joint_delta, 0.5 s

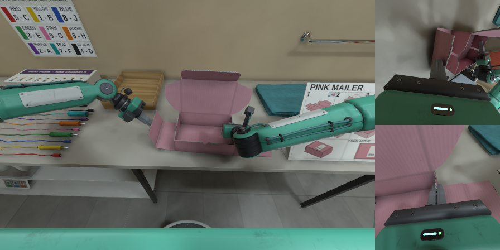R joints 101 44 -125 135 18 -83 114, 554 -197 56, 84 -8 -53, -9 -100 0, 2. L joints 99 54 -109 107 128 -51 29, 546 161 75, -6 -66 -75, -8 -75 66, 0. Torso joints 520. Base. Head 0 47. Camera 132 1 511, 68 0 -73, 0 -100 0

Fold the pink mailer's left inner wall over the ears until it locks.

R494499496493500509499498 L417493550511590609424579 T498 B500500500
